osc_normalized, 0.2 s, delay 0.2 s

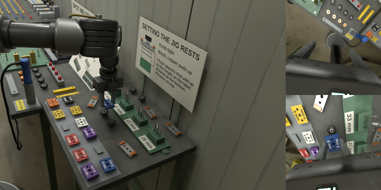R 495 -415 91, 0 0 -100, 95 -32 0, 39. L 352 160 349, 0 0 -100, 0 -100 0, 110. Base. Camera -126 -1008 683, 70 48 -53, 61 -79 10

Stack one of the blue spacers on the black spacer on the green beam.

[0.240, 0.159, 0.056, -0.009, -0.003, -0.015, 0.48, 0.000, 0.000, 0.000, 0.000, 0.000, 0.000, -1.00, 0.000, 0.000, 0.000]
